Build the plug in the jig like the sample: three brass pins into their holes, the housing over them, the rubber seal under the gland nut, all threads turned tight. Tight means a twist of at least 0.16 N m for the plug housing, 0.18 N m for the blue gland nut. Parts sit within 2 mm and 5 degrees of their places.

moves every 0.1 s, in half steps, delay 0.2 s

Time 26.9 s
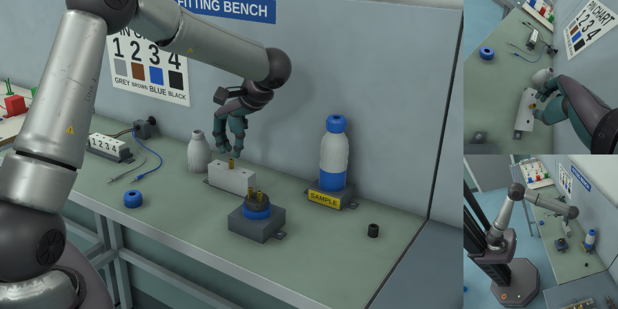C527 R501628498500600500438501578021t515529624i524565625m506565625r490540566l479539560e456536435

R500512497e501510512
R500524497501498502500
R500534497
R500532497t500505500i500495500m500495500
R500524497
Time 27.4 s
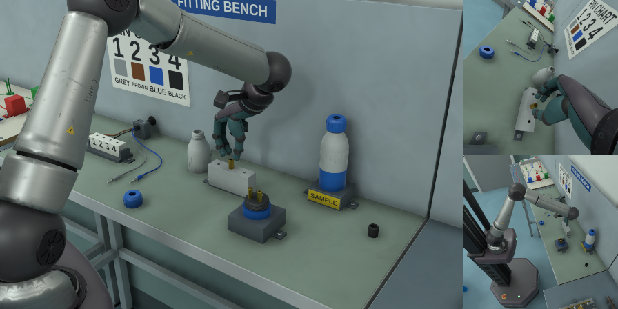C527 R501631498500600500438500578021t515529624i524565625m506565625r490540566l479539560e456537436

Rt500505500i500494500m500495500
Rt500505500i500494500m500495500
Rt500505500i500494500m500495500
Rt500505500i500494500m500495500
Rt500501499i499498499m500499499
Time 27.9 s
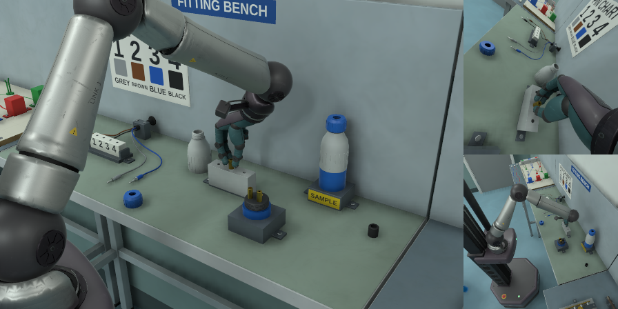C527 R501635498500600500437500578007t515535625i524557626m506558625r490540566l479539560e458539437

Rt500506498i499497499m500498499r500500499l500500499
Rt501510497i499496498m500496498r500500497l500500497
R499496498t501510497
R498482497i499495498m500495498r500500497l501500497
R499462498r500500497l501501498
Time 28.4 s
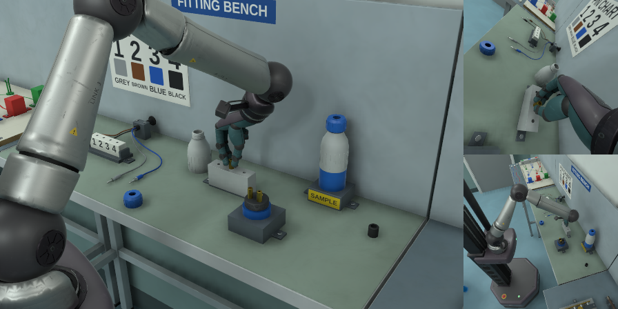C527 R501635498500600500437500578003t515537624i524555626m506557625r490540564l479539558e458539437

R500430497l501501498
R501402494r500500497l500500498
R506380484e475466464
R511374468r500501497l500500498e477464460
R524392437e485466454
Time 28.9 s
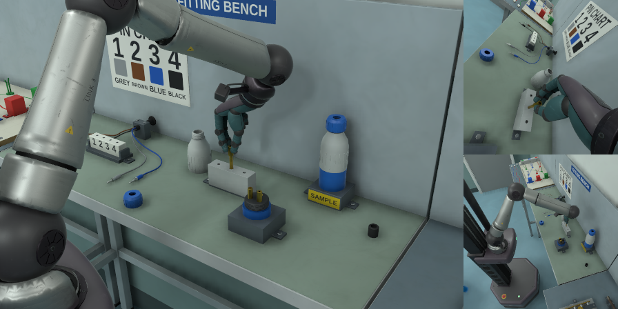C527 R501624498500600500437500578003t515537624i524554625m507556625r491540560l479540554e456536435

R538416408e496468449
R549438382r499501498l500501499e502472447
R553452370e507476451
R553468367
R549488375r500502499l500501499
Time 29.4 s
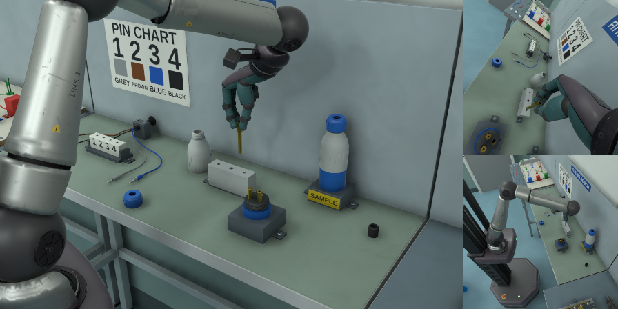C527 R507606483500600500438500578003t515537624i524554625m507556625r490541557l479541552e453529425

R537524403
R524556437
R511566468
R504558485
R500538493
